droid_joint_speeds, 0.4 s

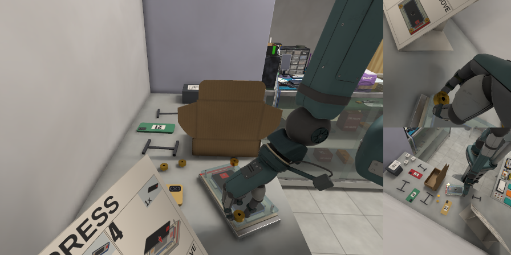R joints -60 34 137 -28 0, 260 381 55, 0 0 -100, 50 87 0, 10, tips 14 29 124, 16 64 126, 6 44 70. Torso joints 722. Base. Camera 78 664 452, 68 -55 -49, -62 -78 1

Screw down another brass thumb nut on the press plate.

[0.00, 0.00, 0.00, 0.00, 0.00, 0.84, -0.017, -0.026, 0.003, 0.010, 0.025, 0.003, 0.000, 0.000, 0.000, 0.000, 0.000, 0.000, 0.000]
